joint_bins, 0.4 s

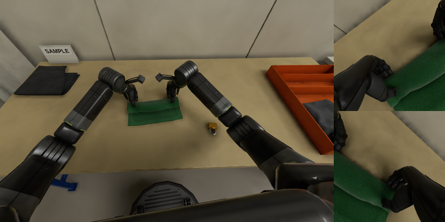R joints 46 17 -39 83 32 -84 34, 554 -101 40, -22 10 -97, 97 9 -21, 36, tips 15 21 124, 21 73 125, 4 72 125, -12 73 122, -28 75 109. L joints 48 18 -44 82 34 -83 37, 554 89 40, -22 -10 -97, -97 9 21, 36, tips 15 -21 124, 21 -72 125, 4 -73 125, -13 -73 122, -28 -75 109. Torso joints 304. Base. Head -8 52. Camera 83 -10 586, 58 -9 -81, -14 -99 0

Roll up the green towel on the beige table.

127 128 128 127 127 130 128 96 128 128 128 128 128 128 128 128 128 128 128 128 128 128 128 127 128 128 127 127 130 128 96 128 128 128 128 128 128 128 128 128 128 128 128 128 128 128 128 128 128 128 128 128
